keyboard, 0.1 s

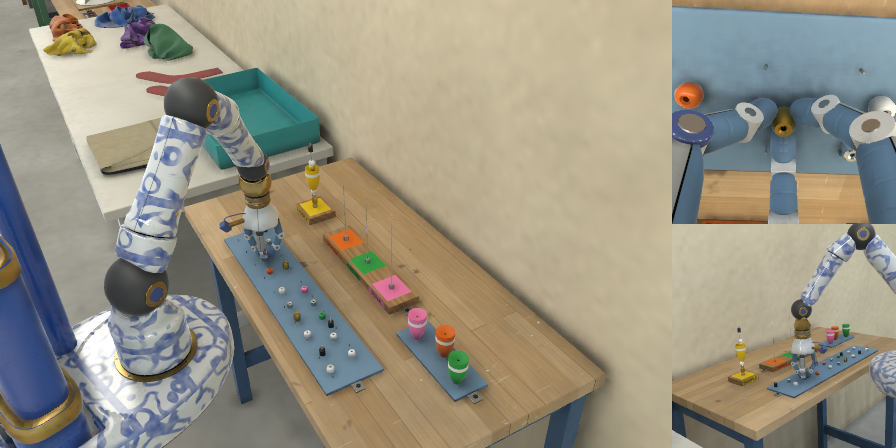R -225 954 1273, 0 100 0, 0 0 100, 10, tips 0 -14 146, 11 7 146, -11 6 146. Base. Camera 979, -3 57 82, 100 5 0

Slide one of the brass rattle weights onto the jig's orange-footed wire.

> d1 r12 x10
